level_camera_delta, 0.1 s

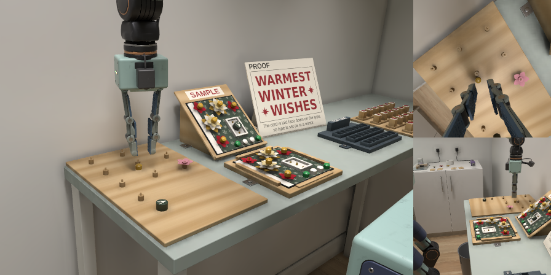R -122 296 774, 1 100 0, 94 -1 35, 25. Base. Camera 363, 1 34 94, 100 -4 0

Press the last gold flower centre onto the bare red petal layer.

R492512500500505501500 B500500500
